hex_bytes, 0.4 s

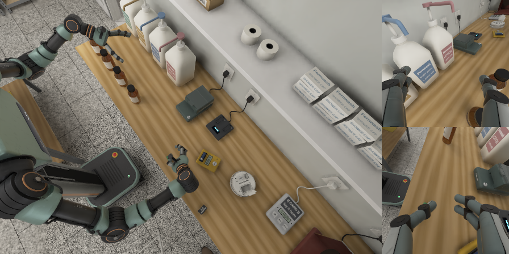R -31 945 197, -27 71 65, 68 -33 65, 33, tips 0 -26 145, 12 25 147, -12 24 147. L -308 802 728, 86 51 -6, -20 21 -96, 126, tips 0 75 145, 12 -74 147, -12 -74 147. Camera 1054, 5 94 33, 100 -6 0

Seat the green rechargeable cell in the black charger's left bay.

7145749658E188E6DAB63800800800800800800800800800800800800800800800000800800800800800800800800800
